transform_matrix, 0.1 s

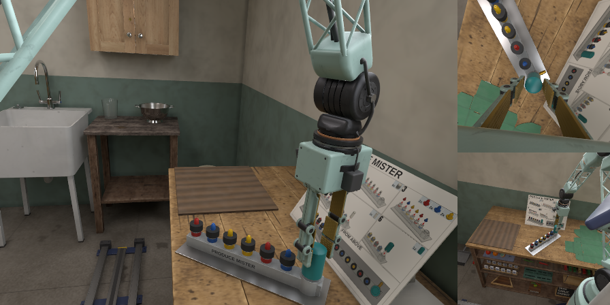R 664 -138 972, 0 0 -100, 95 -31 0, 54. Base. Camera 114 -346 1374, 71 62 -33, 67 -74 6
matrix: 0.315 0.949 0.004 0.664 0.949 -0.315 0.002 -0.138 0.003 0.003 -1.000 0.972; gripper: 0.054
base: 0.000 0.000 0.000

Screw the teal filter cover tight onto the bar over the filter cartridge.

matrix: 0.055 0.998 0.002 0.664 0.998 -0.055 -0.001 -0.138 -0.001 0.002 -1.000 0.972
